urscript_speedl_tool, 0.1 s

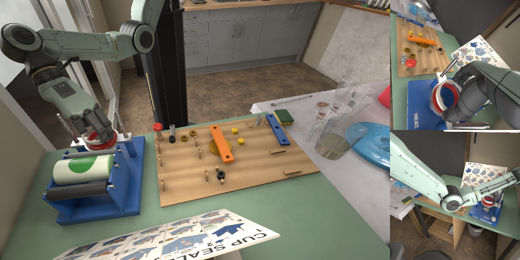R -304 375 397, 0 100 -1, 82 -1 -58, 84, tips 19 3 148, 31 106 150, 9 105 150, -13 52 67. Camera 1328, -1 69 72, 100 1 0

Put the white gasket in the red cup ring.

speedl(in_tool([0.000, 0.008, 0.036, 0.04, -0.09, 0.00]), a=5)
rq_move(101)
set_thumb([0.000, 0.000, 0.000])
set_index([0.000, 0.000, 0.000])
set_middle([0.000, 0.000, 0.000])
set_ring([0.000, 0.000, 0.000])
